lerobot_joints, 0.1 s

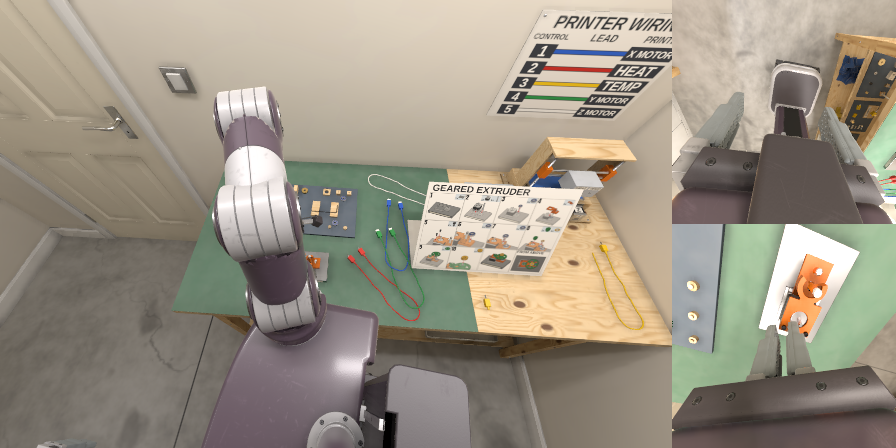R joints 67 18 53 109 -71 0 -32, 156 -416 944, 0 0 -100, -59 81 0, 12. L joints -7 14 27 110 0 29 7, 387 145 1072, 0 0 -100, 0 -100 0, 94. Torso joints 844. Base. Head -79 58. Camera -46 -69 1705, 10 -52 -85, -98 -18 0
{"right_j1.pos": 67.2, "right_j2.pos": 17.6, "right_j3.pos": 53.1, "right_j4.pos": 109.1, "right_j5.pos": -71.3, "right_j6.pos": 0.0, "right_j7.pos": -31.7, "right_grip.pos": 13, "left_j1.pos": -7.5, "left_j2.pos": 14.1, "left_j3.pos": 27.3, "left_j4.pos": 110.0, "left_j5.pos": 0.1, "left_j6.pos": 28.5, "left_j7.pos": 7.4, "left_grip.pos": 100, "t1.pos": 843.7, "forward.pos": 0.0, "left.pos": 0.0, "turn_left.pos": 0.0, "pan.pos": -79.4, "tilt.pos": 58.2}

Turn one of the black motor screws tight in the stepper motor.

{"right_j1.pos": 67.2, "right_j2.pos": 16.3, "right_j3.pos": 55.1, "right_j4.pos": 108.0, "right_j5.pos": -81.3, "right_j6.pos": -0.1, "right_j7.pos": -42.2, "right_grip.pos": 13, "left_j1.pos": -7.4, "left_j2.pos": 14.1, "left_j3.pos": 27.3, "left_j4.pos": 110.1, "left_j5.pos": 0.1, "left_j6.pos": 28.5, "left_j7.pos": 7.4, "left_grip.pos": 100, "t1.pos": 843.7, "forward.pos": 0.0, "left.pos": -0.2, "turn_left.pos": 0.0, "pan.pos": -79.4, "tilt.pos": 58.2}
